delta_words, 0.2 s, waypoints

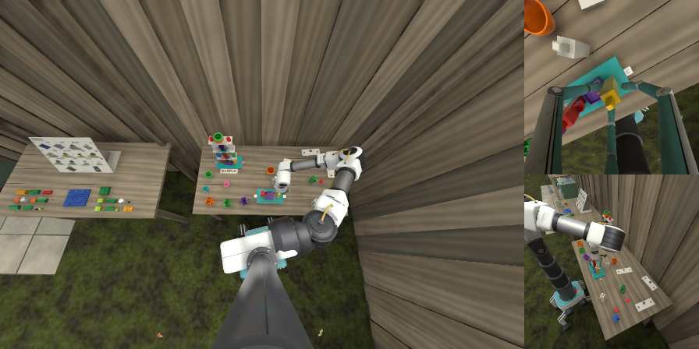R 112 1213 324, -1 100 -1, 48 0 -88, 43, tips 0 -28 200, 24 14 199, -25 14 200. Base. Camera 1308, 0 93 36, 100 0 0

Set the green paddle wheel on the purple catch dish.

R right 1 up 15 close 1t500500500i499500500m500500500 B500500500
